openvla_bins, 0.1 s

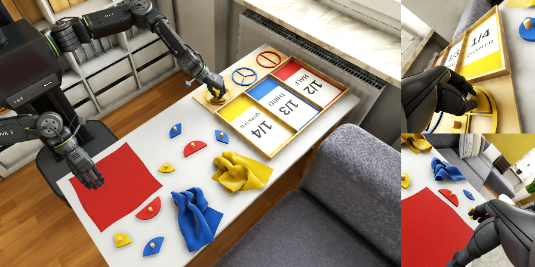R -341 124 911, 5 58 81, 68 58 -45, 81, tips 13 -10 103, 18 89 104, 3 90 105, -11 90 102, -24 88 86. L 69 -160 1202, 15 53 84, -96 -14 26, 4, tips 12 -32 104, 20 -49 105, 6 -47 105, -8 -36 47, -18 -35 43. Base. Camera 926, -5 -58 -81

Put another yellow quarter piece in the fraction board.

128 128 128 128 128 128 255 128 128 128 128 128 128 128 128 128 128 128 128 128 128 128 128 129 129 128 129 129 0 128 128 128 128 128 128 128 128 128 128 128 128 128 128 128 128 128 128
